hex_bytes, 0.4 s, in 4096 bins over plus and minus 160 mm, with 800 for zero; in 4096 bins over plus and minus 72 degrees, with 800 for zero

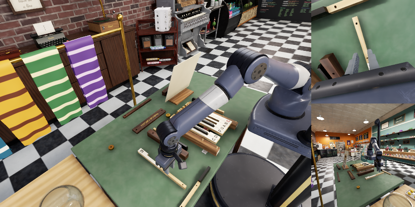R 17 657 386, 1 100 0, -67 0 -74, 25. Base. Camera 712, -4 61 79, 100 6 0

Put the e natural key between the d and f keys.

80382D842800800800C66800800800
